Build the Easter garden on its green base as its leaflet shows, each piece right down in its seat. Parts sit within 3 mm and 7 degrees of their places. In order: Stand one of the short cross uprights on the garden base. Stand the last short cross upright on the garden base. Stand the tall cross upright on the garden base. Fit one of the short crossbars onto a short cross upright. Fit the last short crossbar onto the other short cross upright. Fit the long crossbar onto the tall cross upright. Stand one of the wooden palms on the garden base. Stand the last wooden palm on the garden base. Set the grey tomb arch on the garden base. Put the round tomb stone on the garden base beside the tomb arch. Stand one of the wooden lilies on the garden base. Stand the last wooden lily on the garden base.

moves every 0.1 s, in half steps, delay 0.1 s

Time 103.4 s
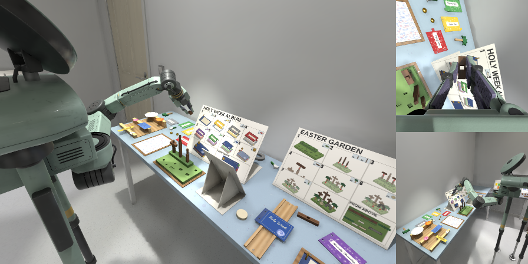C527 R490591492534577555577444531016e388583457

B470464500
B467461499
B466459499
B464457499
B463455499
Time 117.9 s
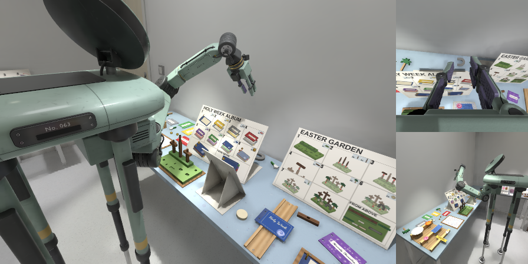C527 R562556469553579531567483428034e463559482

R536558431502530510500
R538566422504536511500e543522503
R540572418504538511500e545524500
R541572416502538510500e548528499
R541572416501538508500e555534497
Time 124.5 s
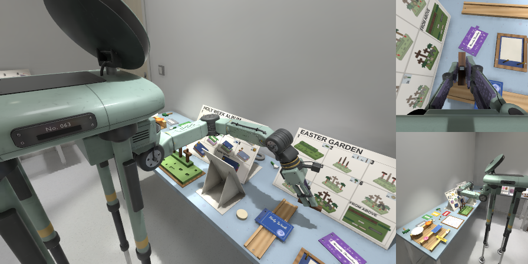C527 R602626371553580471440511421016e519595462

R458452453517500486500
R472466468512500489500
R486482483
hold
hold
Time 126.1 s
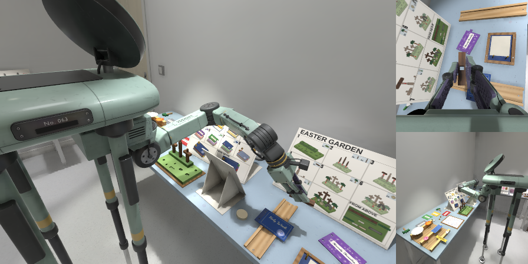C527 R588615367562576481442528423016e518582462

B502527500
B502529500
B503532501
B503534501
B503536500
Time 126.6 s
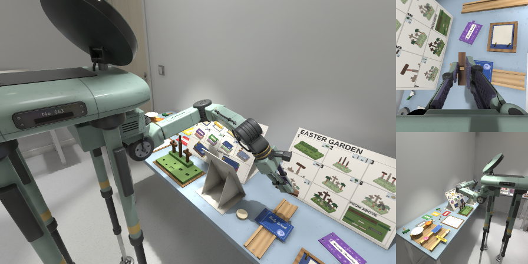C527 R579615378562576481442528423016e509582473

B503538500
R500500500 B503540500
B504542500
B504543500
B504544500
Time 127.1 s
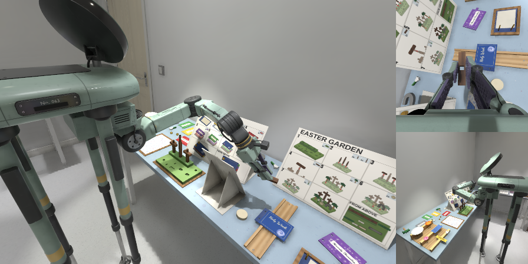C527 R567615394562576481442528423016e497582489

B503544501
B503545501
B504547500
B504548500
B504548500
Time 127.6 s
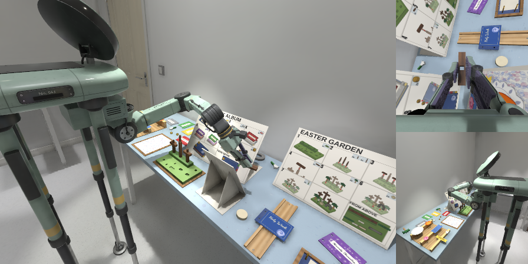C527 R551615415562576481442528423016e479582511

B504547500
B504547500
B504549501
B504549501
B504548500
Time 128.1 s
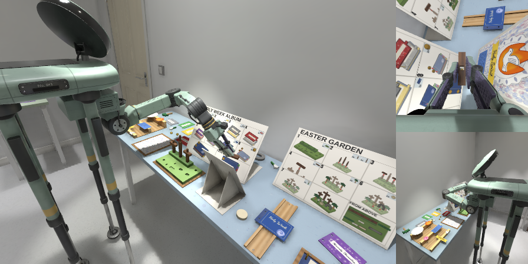C527 R536615435562576482443528423016e463582531

B504546500
B504546500
B503545500
B503543500
B503543500
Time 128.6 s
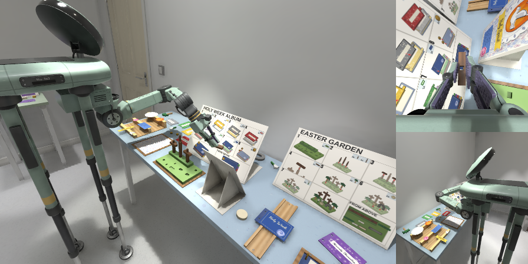C527 R522615452562576481443528423016e452582546

B504541501
B503540501
B503537500
B503535500
B503532500
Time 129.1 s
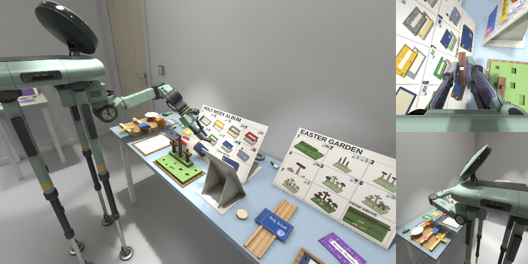C527 R509615468562576482443528423016e439582563

B502530500
B502528500
B502526500
B502524500
B502520500
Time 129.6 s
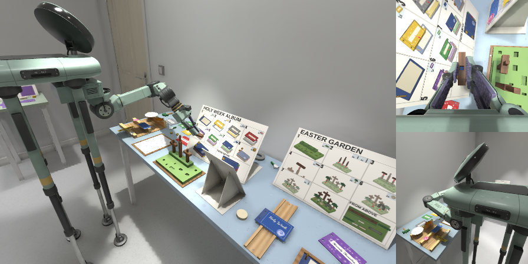C527 R500615480562576482443528423016e429582575

B502518500
B501515501
B501513500
B501509500
B501506500
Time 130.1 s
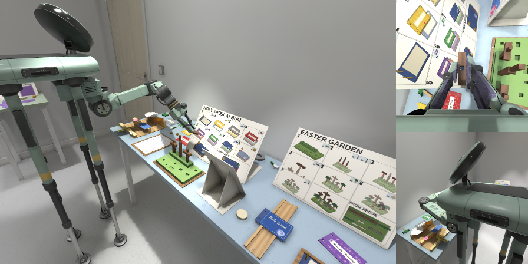C527 R494615488562576482443528423016e423582582

hold
hold
hold
R500500497
R492492493497502503500
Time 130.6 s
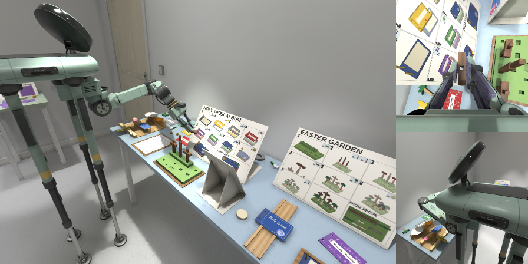C527 R493615489562576482443528423016e423582583

R485484484495506506500
R471470469491510511500
R458456453487514515500
R449446445483516520500
R446444440482518521500
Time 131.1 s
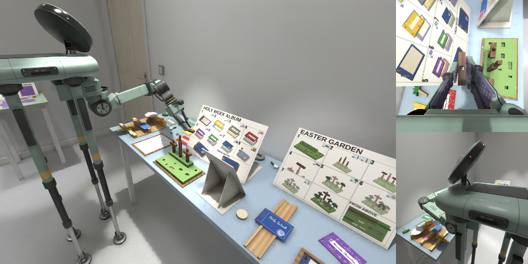C527 R488609483556579473436520425016e423582582

R455460445484516518500
R465478451487512515500e513502482
R485506466492508509500
R498524475495504503500
R506530484497502500500
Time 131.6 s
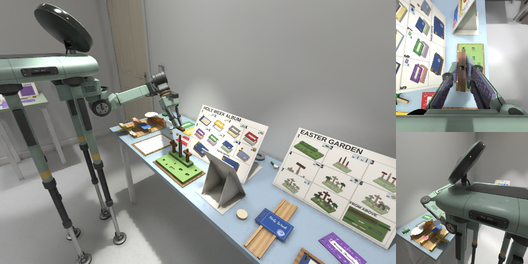C527 R478602469540581457426501433016e428583576

R505524491
hold
hold
R502500501
hold
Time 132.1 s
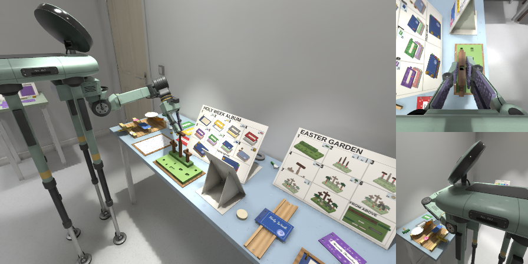C527 R479606468540581456426500433016e428585576

hold
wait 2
R500506500
R500510500501500498500
R502512501
R502510501
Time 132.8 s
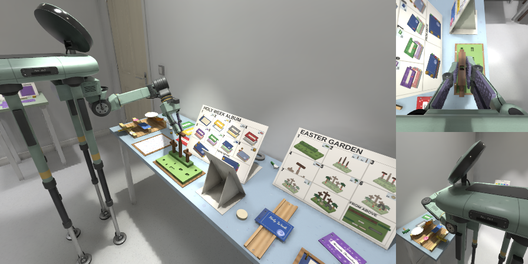C527 R479607468540581457426501433016e428586576

R500508500
R500506500
R500504500
R500506500
hold
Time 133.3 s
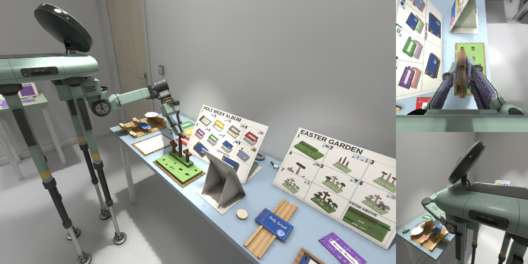C527 R479609468540581457426501433016e428587576

hold
hold
R500510500
R500520500
R500528500
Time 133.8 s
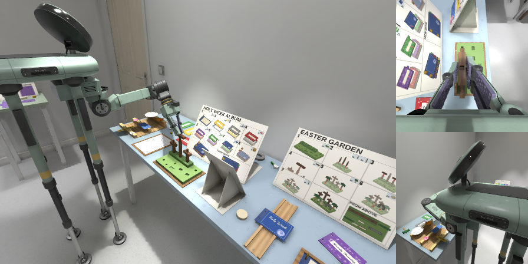C527 R479611468540581457426501433016e428588576

R499526502
R499526502
R500524500e498508506
R501518498e499500502
R500510500e499500502
